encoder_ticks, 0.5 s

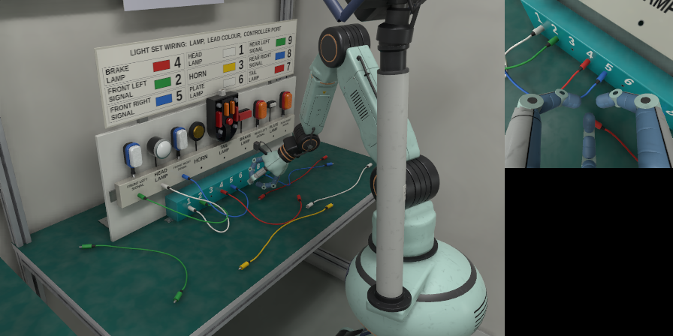R joints 24 29 123 107 37 -40, 494 -91 80, 61 30 -73, 20 -95 -23, 25, tips 0 -21 132, 18 10 133, -17 11 133. Torso joints 254. Base. Camera -292 937 774, 54 -71 -44, -79 -62 2
2324,2373,3452,3263,2466,1587,25,0,-21,132,18,10,133,-17,11,133,254,0,0,2048

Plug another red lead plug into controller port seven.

2429,2471,3227,2768,2663,2091,26,0,-21,133,18,10,133,-18,11,133,254,0,0,2048
